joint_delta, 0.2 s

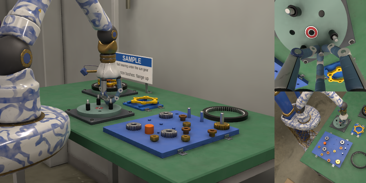R joints -27 34 -10 107 10 39 -18, 490 151 868, 2 2 -100, 88 48 2, 5, tips 0 -9 145, 10 6 145, -10 5 145. Torso joints 526. Base. Camera -350 -1003 1223, 63 74 -22, 76 -65 0

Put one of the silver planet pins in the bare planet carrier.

R500497500503499500501505t500518489i476486483m523487484 B500500500
